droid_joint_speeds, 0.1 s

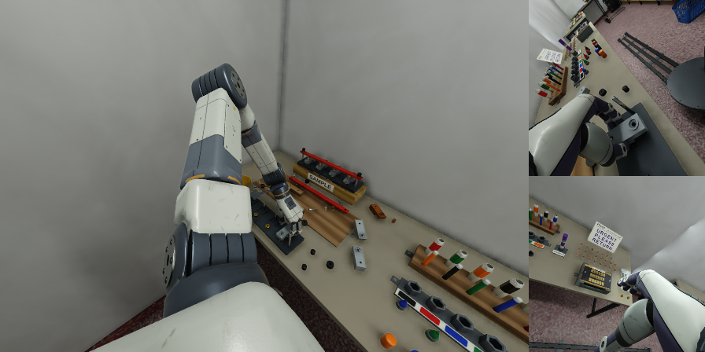R joints -50 83 104 110 96 -106 14, 341 -497 433, 0 0 -100, 100 0 0, 96, tips 15 -12 123, 21 106 124, 4 106 125, -13 107 122, -28 104 102. L joints -28 122 -31 107 8 38 45, 334 435 48, 0 0 -100, -30 96 0, 24, tips 15 -27 124, 24 -66 126, 6 -66 126, -10 -43 56, -22 -42 51. Torso joints 739. Base. Head 67 36. Camera 85 80 610, 32 74 -59, 92 -40 0

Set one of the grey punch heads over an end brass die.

[0.00, 0.00, 0.00, 0.00, 0.00, 0.00, 0.00, 0.00, 0.000, 0.000, 0.000, 0.000, 0.000, 0.000, 0.000, 0.000, 0.000, 0.000, 0.000, 0.000, 0.000, 0.000, 0.000, -0.09, -0.06, 0.07, -0.04, -0.02, -0.03, 0.00, 0.90, 0.000, 0.000, 0.000, 0.000, 0.000, 0.000, 0.000, 0.000, 0.000, 0.000, 0.000, 0.000, 0.000, 0.000, 0.000, 0.000, 0.000, 0.000, 0.00, 0.00, 0.00]
